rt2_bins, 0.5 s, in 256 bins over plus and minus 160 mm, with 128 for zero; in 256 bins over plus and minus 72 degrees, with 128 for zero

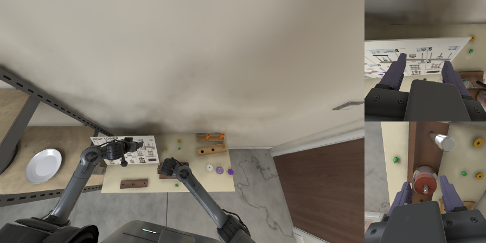R 244 82 202, 0 0 -100, 87 50 0, 54. L 348 331 294, 42 0 -91, 0 -100 0, 69. Base. Head 11 66. Camera 218 11 1038, 40 8 -91, 19 -98 0

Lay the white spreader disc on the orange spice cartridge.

0 134 97 158 128 128 116 65 128 128 128 128 128 128 69 128 128 128 128 128
